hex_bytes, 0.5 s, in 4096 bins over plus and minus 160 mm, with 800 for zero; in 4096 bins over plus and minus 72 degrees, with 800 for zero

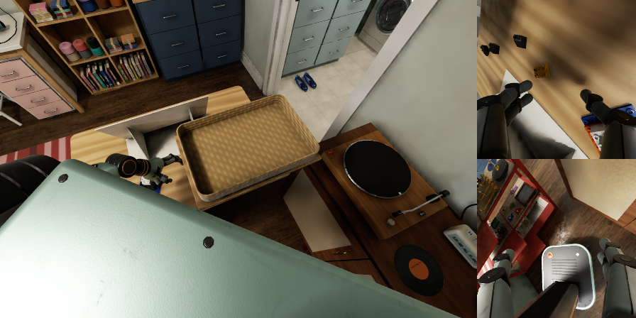R 208 904 -18, -14 81 57, 86 39 -34, 126, tips 0 -75 146, 12 74 147, -12 74 147. L -267 754 350, 40 86 32, -51 50 -70, 74, tips 0 46 146, 12 -45 146, -12 -45 146. Base. Camera 1669, 0 88 48, 100 0 0

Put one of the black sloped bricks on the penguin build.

7FC8007FD800800800000800800800800800800800800800A883EFB89A1398840F68C800800800800800800800800800800800800
